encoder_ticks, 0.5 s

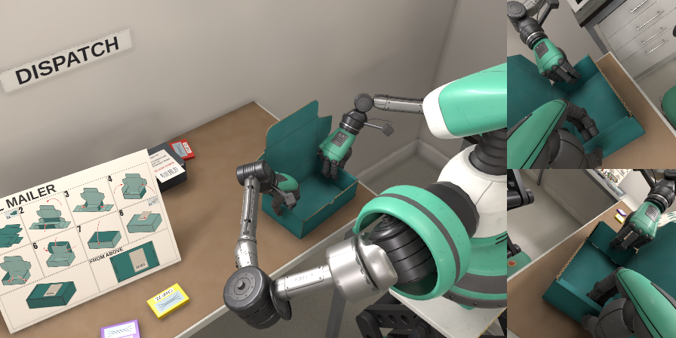R joints 50 46 -59 93 93 -69 -60, 445 -120 42, 0 0 -100, -6 100 0, 3, tips 14 34 124, 23 52 125, 5 52 125, -11 43 56, -22 42 51. L joints 45 44 -54 100 83 -67 -45, 435 89 54, 1 0 -100, -7 100 0, 14, tips 15 -31 122, 22 -60 122, 6 -61 122, -10 -40 61, -21 -40 56. Torso joints 326. Base. Camera -246 799 1137, 54 -48 -69, -65 -76 1
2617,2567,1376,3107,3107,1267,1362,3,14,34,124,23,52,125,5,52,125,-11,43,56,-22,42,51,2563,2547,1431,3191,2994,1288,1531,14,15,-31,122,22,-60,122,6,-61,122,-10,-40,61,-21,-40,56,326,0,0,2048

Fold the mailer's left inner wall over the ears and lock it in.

2617,2561,1374,3103,3106,1269,1362,0,20,75,101,18,31,113,5,37,116,-11,44,55,-21,41,51,2554,2549,1434,3166,3021,1282,1468,0,17,-52,115,22,-53,121,5,-55,121,-10,-41,57,-21,-40,52,326,0,0,2048
